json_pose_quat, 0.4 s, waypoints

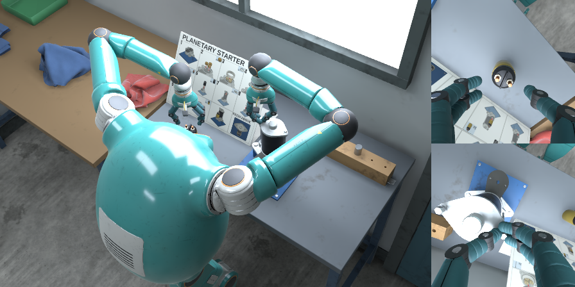R 386 -59 236, 0 0 -100, -47 88 0, 0, tips 0 -10 145, 12 2 144, -12 9 146. L 308 210 121, 1 0 -100, -65 76 0, 62, tips 0 40 146, 12 -39 147, -12 -39 147. Base. Camera -500 -706 1465, 45 44 -78, 63 -77 -8
{"right": {"position": [0.386, -0.059, 0.236], "rotation": [0.001, -0.241, 0.970, 0.000], "gripper": 0.000, "thumb": [0.000, -0.010, 0.145], "index": [0.012, 0.002, 0.144], "middle": [-0.012, 0.009, 0.146]}, "left": {"position": [0.308, 0.210, 0.121], "rotation": [0.004, -0.347, 0.938, 0.001], "gripper": 0.062, "thumb": [0.000, 0.040, 0.146], "index": [0.012, -0.039, 0.147], "middle": [-0.012, -0.039, 0.147]}, "base": [0.000, 0.000, 0.000]}

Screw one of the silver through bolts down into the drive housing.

{"right": {"position": [0.386, -0.052, 0.236], "rotation": [0.000, 0.239, 0.971, 0.000], "thumb": [0.000, -0.002, 0.141], "index": [0.012, 0.000, 0.143], "middle": [-0.012, -0.001, 0.143]}, "left": {"gripper": 0.063, "middle": [-0.012, -0.040, 0.147]}}
